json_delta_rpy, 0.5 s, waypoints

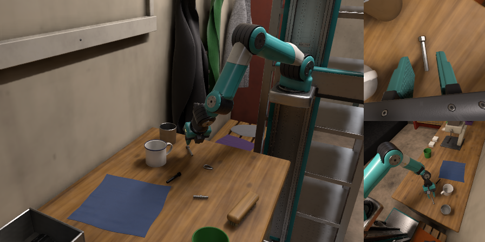R 553 -411 75, -43 -41 -81, -68 73 0, 34. Camera 1586 52 671, -81 -41 -42, -45 89 2

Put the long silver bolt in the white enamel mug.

{"arm": {"position": {"x": 3.2, "y": -3.7, "z": -33.2}, "rotation": {"roll": 0.0, "pitch": 0.1, "yaw": -0.8}}}
